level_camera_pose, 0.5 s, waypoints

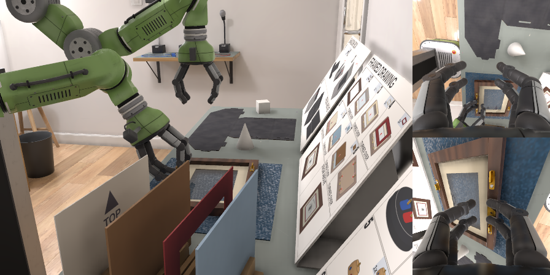R -80 342 778, 51 86 -9, -84 51 16, 18, tips 18 -17 146, 18 17 147, -18 17 147, -18 -17 147. L -30 237 1016, 0 100 0, 98 0 -18, 54, tips 18 35 146, 18 -35 147, -18 -35 146, -18 35 146. Base. Camera 383, -1 33 94, 100 4 0
R480585445551586491416551516018t500500500i500500500m500500500r500500500 L493559504500600500598500482054t500500500i500500500m500500500r500500500 B500500500

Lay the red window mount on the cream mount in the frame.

R484580438544589491413545519005t500507497i500488496m500489496r500511496 L492559504500600500598500482054t501500500
